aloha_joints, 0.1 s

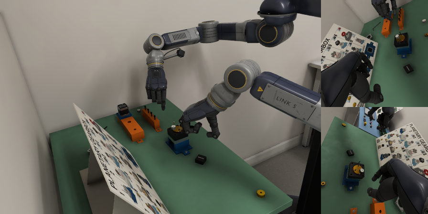R joints 71 83 -87 77 118 -72 -63, 494 -328 153, 1 4 -100, 43 90 4, 9, tips 15 30 125, 15 65 126, 6 44 74, -10 40 66, -22 39 60. L joints 17 73 -71 87 65 -70 10, 509 -59 171, 0 0 -100, -57 82 0, 27, tips 16 -18 107, 16 -76 108, 6 -44 74, -10 -40 66, -22 -39 60. Torso joints 559. Base. Camera 846 462 607, -35 -81 -47, -90 44 -9
[0.290, 1.274, -1.243, 1.518, 1.133, -1.225, 0.170, 0.28, 0.016, -0.018, 0.107, 0.016, -0.076, 0.108, 0.006, -0.044, 0.074, -0.010, -0.040, 0.066, -0.022, -0.039, 0.060, 1.236, 1.457, -1.513, 1.351, 2.058, -1.265, -1.106, 0.10, 0.015, 0.030, 0.125, 0.015, 0.065, 0.126, 0.006, 0.044, 0.074, -0.010, 0.040, 0.066, -0.022, 0.039, 0.060, 0.559, 0.000, 0.000, 0.000]

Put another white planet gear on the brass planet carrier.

[0.290, 1.271, -1.245, 1.517, 1.131, -1.223, 0.169, 0.28, 0.016, -0.018, 0.107, 0.016, -0.076, 0.108, 0.006, -0.044, 0.074, -0.010, -0.040, 0.066, -0.021, -0.039, 0.060, 1.329, 1.468, -1.531, 1.341, 2.021, -1.177, -0.984, 0.10, 0.015, 0.029, 0.124, 0.015, 0.064, 0.126, 0.006, 0.044, 0.074, -0.010, 0.040, 0.066, -0.021, 0.039, 0.060, 0.560, 0.000, 0.000, 0.000]
